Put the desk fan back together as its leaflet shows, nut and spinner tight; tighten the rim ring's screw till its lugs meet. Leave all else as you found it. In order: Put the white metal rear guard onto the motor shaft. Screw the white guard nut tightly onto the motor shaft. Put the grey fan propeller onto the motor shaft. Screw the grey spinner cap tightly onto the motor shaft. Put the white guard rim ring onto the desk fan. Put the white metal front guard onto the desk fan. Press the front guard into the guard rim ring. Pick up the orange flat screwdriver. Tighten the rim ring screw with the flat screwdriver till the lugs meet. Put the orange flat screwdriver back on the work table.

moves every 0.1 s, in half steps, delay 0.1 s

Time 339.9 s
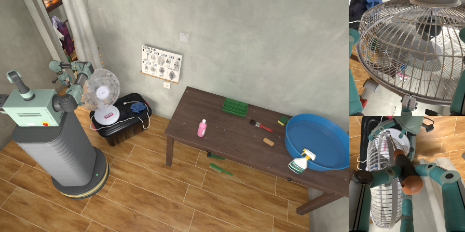C553 R275844596499599511439490579026t500481645i519512646m482511646e344784574 L289902600587522545476438575142t500589642i572458644m421453640e205867515

R511498506476384525500t503520489
R508498507476384525500t503520489
R505500508476384525500t503520489
R504502508476384525500t503520489
R502504507476384525500t503520489
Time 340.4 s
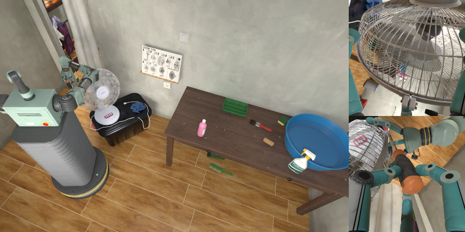C553 R276844597482597484402484511026t500481645i519512646m482511646e347798573 L289902600587522545476438575142t500589642i572458644m421453640e205866515

R500504506476384525500t503520489
R498504506476384525500t503520489e411512506
R498504506479396524500t503520489
R497504501486428516500t503520489
R501504498t503520489
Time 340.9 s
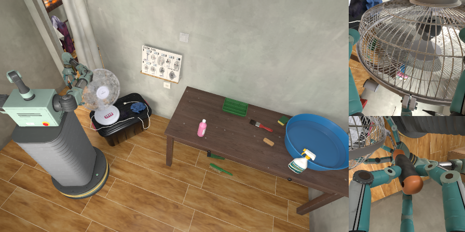C553 R276845598488590458421466449026t500481645i519512646m482511646e335800574 L289902600587522545476438575142t500589642i572458644m421453640e205867515

Rt503520489
Rt503520489
Rt503520489
Rt503520489
Rt503520489
Rt503520489
Rt503520489
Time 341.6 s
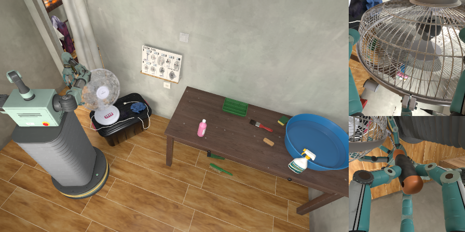C553 R276846598491589456427464442026t500481645i519512646m482511646e331800574 L289902600587522545476438575142t500589642i572458644m421453640e205867515

Rt503520489
Rt503520489
Rt503520489
Rt503520489
Rt503520489
Rt503520489
Rt503520489
Rt503520489
Rt503520489
Rt503520489
Rt503520489
Rt503520489
Rt503520489
Rt503520489
Rt503520489
Rt503520489
Rt503520489
Rt503520489
Rt503520489
Rt503520489
Rt503520489
Rt503520489
Rt503520489
Rt503520489
R503500497t503520489
R505504498t503520489
Rt503520489
R503504497t503520489
Rt503520489
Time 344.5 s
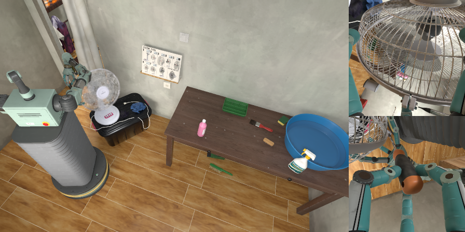C553 R276847598491589456427464442026t500481645i519512646m482511646e331801574 L289902600587522545476438575142t500589642i572458644m421453640e205867515

Rt503520489
R501500496t503520489
Rt503520489
Rt503520489
Rt503520489
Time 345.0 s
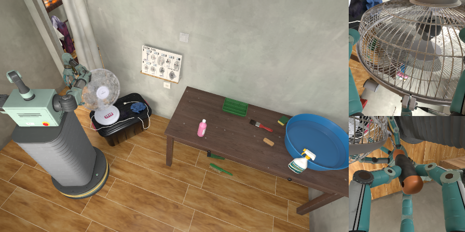C553 R276847598491589456427464442026t500481645i519512646m482511646e331801574 L289902600587522545476438575142t500589642i572458644m421453640e205867515

Rt503520489
Rt503520489
Rt503520489
Rt503520489
Rt503520489
Rt503520489i456484466
Rt503520489
Rt503520489
R503498497502506501500t503520489
R504498495506524496500t503520489
R505498493510544491500t503520489
R505496491513556488500t503520489
R503494491513560488500t503520489
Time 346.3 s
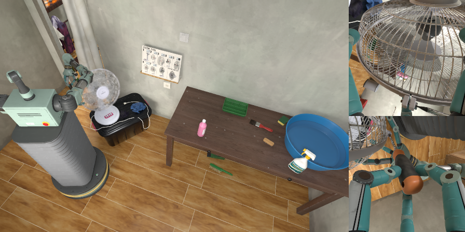C553 R276847597487592462416469456026t500481645i519512646m482512646e337802573 L289902600587522545476438575142t500589642i572458644m421453640e205867515

R503494492513560488500t503520489
R501494492513560488500t503520489
R500494494513560488500t503520489e532500494
R499494491512560490500t503520489
R499494491512560490500t503520489
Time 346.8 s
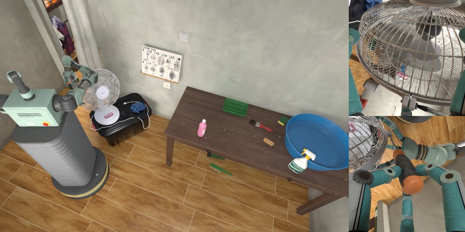C553 R276847597482596478402480494026t500481645i519512646m482512646e346802572 L289902600587522545476438575142t500589642i572458644m421453640e205866515

R498494493513562488500t503520489
R498492493513562488500t503520489
R498494493513562488500t503520489
R496494492513560488500t503520489
R496494492513560488500t503520489
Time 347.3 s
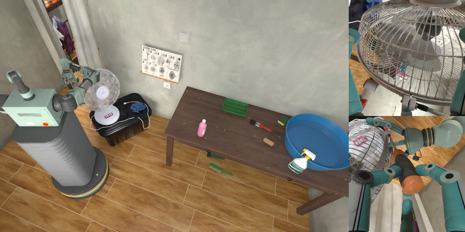C553 R276847596485599495407488535026t500481645i519512646m482512646e350797572 L289902600587522545476438575142t500589642i572458644m421453640e205866515

R496494492513560488500t503520489
R496494492513560488500t503520489e485468507
R496494494513560488500t503520489
R496494494513562488500t503520489
R496494494513562488500t503520489
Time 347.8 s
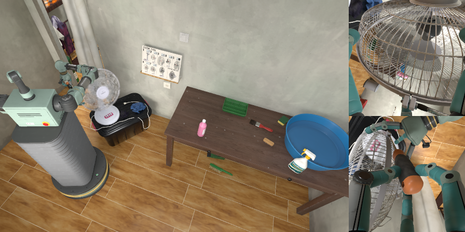C553 R276847595495600509429491570026t500481645i519512646m482512646e347790574 L289902600587522545476438575142t500589642i572458644m421453640e205867515

R495494496513562488500t503520489
R493496495513560488500t503520489e459462507
R495496496513560488500t503520489e456466505
R495496496513562488500t503520489
R494496498513562488500t503520489
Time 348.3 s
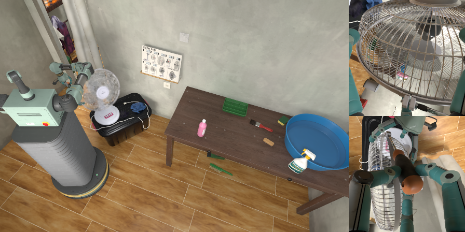C553 R275847595510598517464488593026t500481645i520512646m482512646e338781575 L289902600587522545476438575142t500589642i572458644m421453640e205866515

R494496498515562488500t503520489
R494496498515560488500t503520489
R494496498513560488500t503520489
R494496498513560488500t503520489
R496496501513562488500t503520489
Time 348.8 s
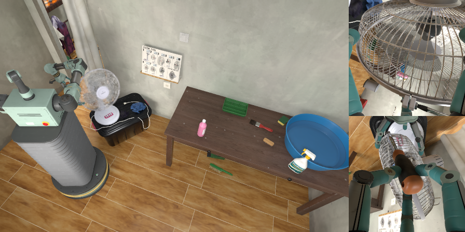C553 R274847595527595518505480598026t500481645i520512646m482512646e325772575 L289902600587522545476438575142t500589642i572458644m421453640e205866515

R496496501515562488500t503520489
R496496501515560488500t503520489e434484489
R496496501513560488500t503520489
R497496501513560488500t503520489
R497496503513560488500t503520489
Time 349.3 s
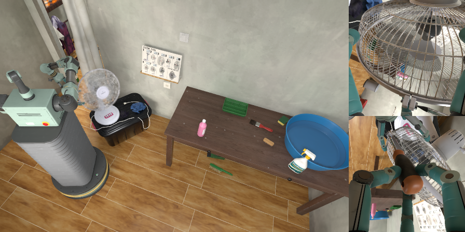C553 R274847596542590511543469585026t500481645i520512646m482512646e312768572 L289902600587522545476438575142t500589642i572458644m421453640e205866515

R497496503515560486500t503520489
R497496501513554488500t503520489
R498496499509536493500t503520489
Rt503520489
Rt503520489
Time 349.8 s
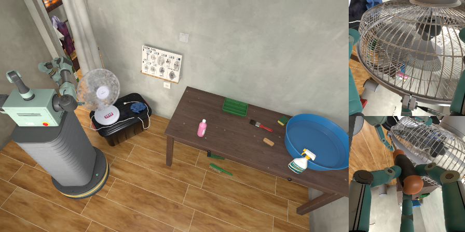C553 R273847596551586502565460564026t500481645i520512646m482512646e302767569 L289902600587522545476438575142t500589642i572458644m421453640e205866515

R503494499t503520489
Rt503520489
Rt503520489
Rt503520489
Rt503520489
Rt503520489
Rt503520489
Rt503520489
R501494496497486503500t503520489
R502494494494468506500t503520489
R502492494493466508500t503520489
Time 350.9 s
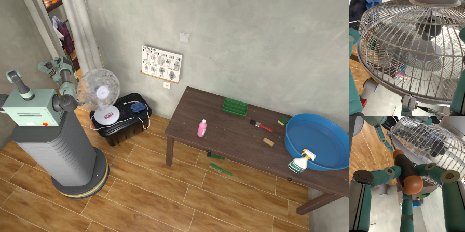C553 R273847596550587504562461569026t500481645i519512646m482511646e304767570 L289902600587522545476438575142t500589642i572458644m421453640e205866515

Rt503520489
R503492499t503520489
R500488500499496502500t503520489
R503484499494470506500t503520489e531506509
R505480498486434514500t503520489e568512518
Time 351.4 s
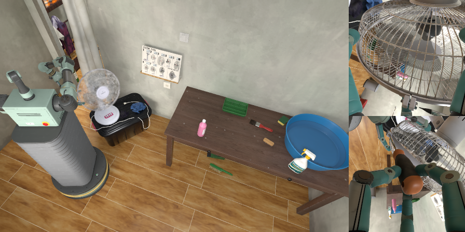C553 R273846596546588508553465577026t500481645i519512646m482511646e307766571 L289902600587522545476438575142t500589642i572458644m421453640e205866515

R510482495480404520500t503520489e604528525 Lt500497501
R512486496477390523500t503520489
R512492496476386525500t503520489
R511494498476386525500t503520489
R511494498476386525500t503520489e609586505
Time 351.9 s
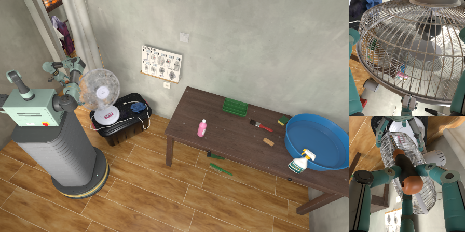C553 R274844596520596518488484598026t500481645i519512646m482511646e330774575 L289902600587522545476438575142t500589642i572458644m421453640e205866515

R511494500476386525500t503520489e599592497
R512496502477384523500t503520489e584592492
R511496504476384525500t503520489e566588488
R511498504476384525500t503520489e543582488
R509498505476384525500t503520489e521574488
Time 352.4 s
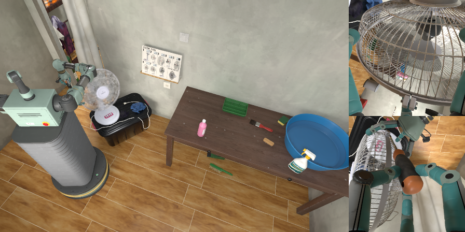C553 R275843596491600504421490561026t500481645i519512646m482511646e347791574 L289902600587522545476438575142t500589642i572458644m421453640e205866515

R508502507476384525500t503520489
R505502508476384525500t503520489
R504504508476384525500t503520489
R502504507476384525500t503520489
R498506506476384525500t503520489
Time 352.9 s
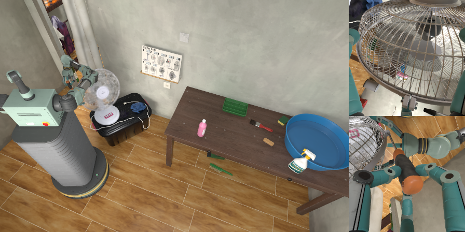C553 R276844598482595474403478486026t500481645i519512646m482511646e343800573 L289902600587522545476438575142t500589642i572458644m421453640e205866515

R496506505476386525500t503520489
R497506501482414519500t503520489
R500502500491450512500t503520489
R503500497t503520489
R503498497t503520489
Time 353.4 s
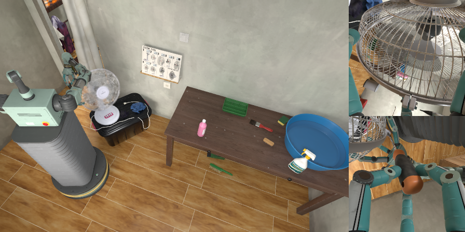C553 R276846598491589455427463442026t500481645i519512646m482511646e331800574 L289902600587522545476438575142t500589642i572458644m421453640e205866515

Rt503520489
Rt503520489
Rt503520489
Rt503520489
Rt503520489
Rt503520489
Rt503520489
Rt503520489
Rt503520489
Rt503520489
R503498497t503520489
R505502498t503520489
Rt503520489
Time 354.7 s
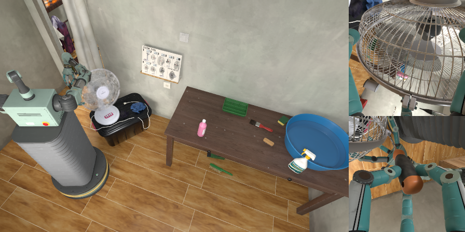C553 R276846598491589456427463442026t500481645i519512646m482511646e331800574 L289902600587522545476438575142t500589642i572458644m421453640e205866515

R503502497t503520489
R503500497t503520489
R501502496t503520489
Rt503520489
R501500496t503520489
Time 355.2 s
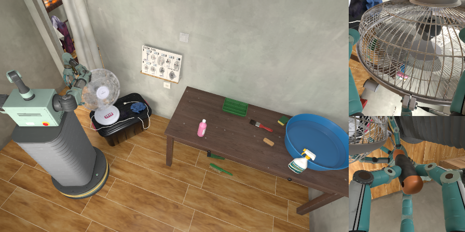C553 R276847598491589456427463442026t500481645i519512646m482511646e331801574 L289902600587522545476438575142t500589642i572458644m421453640e205866515

Rt503520489
Rt503520489
Rt503520489
Rt503520489
Rt503520489
Rt503520489
Rt503520489
Rt503520489
Rt503520489
Rt503520489
Rt503520489
R501498496501506498500t503520489
R504496495504522495500t503520489e516510497
R505496493510540491500t503520489
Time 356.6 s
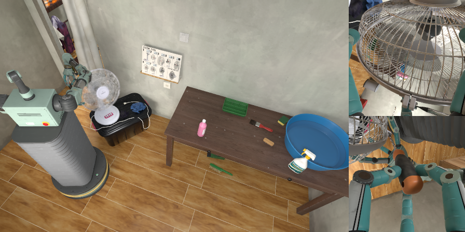C553 R276847598490589457425465444026t500481645i519512646m482511646e332801574 L289902600587522545476438575142t500589642i572458644m421453640e205866515

R505494493512554490500t503520489
R505494493513560488500t503520489
R503494492513562488500t503520489
R501494492513560488500t503520489
R499494491513560488500t503520489e534500495
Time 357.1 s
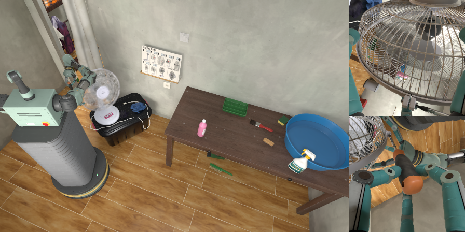C553 R277847597483594471406476477026t500481645i519512646m482512646e343803573 L289902600587522545476438575142t500589642i572458644m421453640e205867515

R498494493513560488500t503520489e529496496
R498494493513562488500t503520489
R498492493513562488500t503520489
R498492493513562488500t503520489
R496492492513560488500t503520489
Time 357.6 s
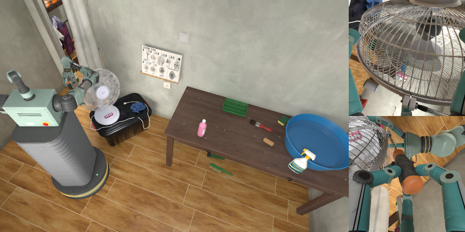C553 R276847596483598488403485518026t500481645i519512646m482512646e348800572 L289902600587522545476438575142t500589642i572458644m421453640e205866515

R496492492513560488500t503520489e503478503
R496494492513560488500t503520489e499478504
R496494494513562488500t503520489
R496494494513562488500t503520489
R496494494513562488500t503520489
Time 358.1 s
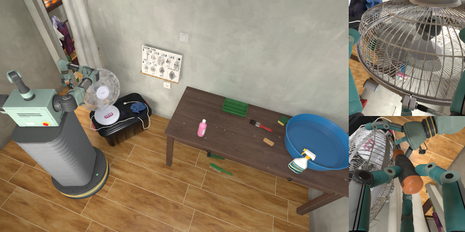C553 R276847596490599503418490556026t500481645i520512646m482512646e348795573 L289902600587522545476438575142t500589642i572458644m421453640e205867515

R496494494513562488500t503520489
R496494494513562488500t503520489
R496494494513560488500t503520489e463464508
R495494496515560488500t503520489
R495494496515562488500t503520489
